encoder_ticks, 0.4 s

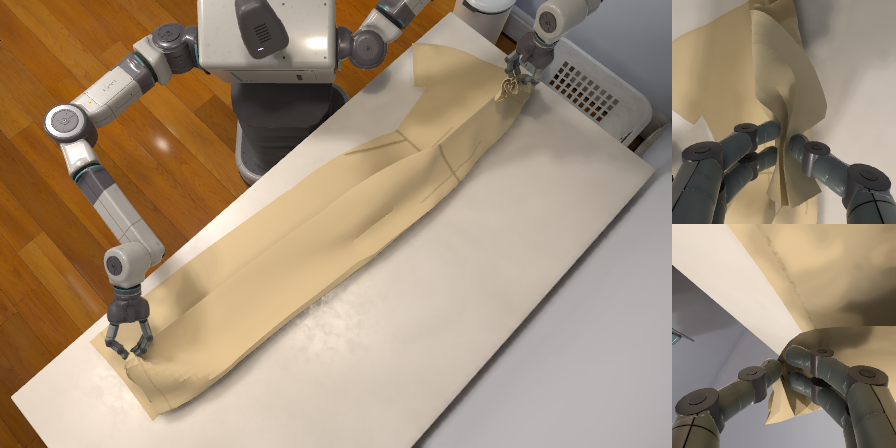R joints 122 46 -103 86 44 -48 -56, 941 -316 105, 83 -7 -56, -24 85 -47, 3, tips 0 -10 143, 12 9 144, -12 10 145. L joints 80 143 -48 95 -60 107 4, 264 642 249, -4 -3 -100, 79 61 -5, 4, tips 0 12 145, 12 -11 146, -12 -9 146. Torso joints 51. Camera 1018 182 1351, -31 0 -95, 0 100 0
3437,2572,875,3029,2551,1497,1410,3,0,-10,143,12,9,144,-12,10,145,2963,3673,1503,3131,1362,3270,2097,4,0,12,145,12,-11,146,-12,-9,146,51

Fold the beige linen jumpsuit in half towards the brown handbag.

3439,2574,876,3032,2551,1495,1409,1,0,5,135,12,-1,140,-12,-1,140,2963,3674,1504,3131,1362,3270,2096,0,0,2,141,12,-3,143,-12,-4,143,51
